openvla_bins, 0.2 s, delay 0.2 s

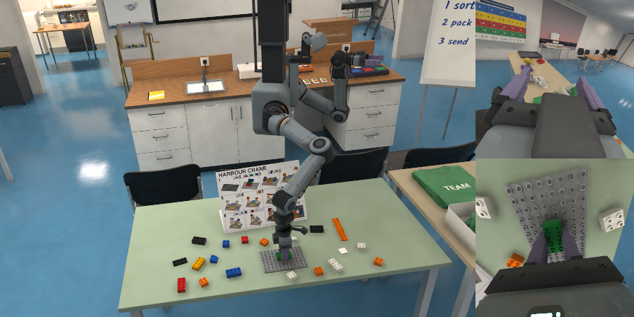R 200 419 1704, 6 87 50, 14 49 -86, 30. L 720 -497 1974, 90 15 -41, -43 45 -78, 94. Base. Camera 2014, -6 -87 -50

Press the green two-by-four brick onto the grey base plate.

128 132 132 128 128 128 0 128 128 128 128 128 128 255 128 128 128
